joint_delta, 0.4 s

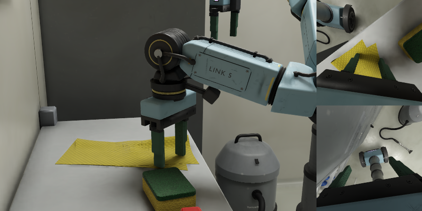R joints 88 13 -78 105 -89 102 -87, 357 12 1133, 0 0 -100, 0 -100 0, 110. L joints -45 44 57 116 64 -105 164, 156 572 977, 0 -2 -100, 4 100 -2, 56. Torso joints 390. Camera -294 1190 1314, 59 -76 -29, -79 -61 -1

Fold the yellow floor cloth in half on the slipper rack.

R500499500499500500500500 L501497491494493509495500
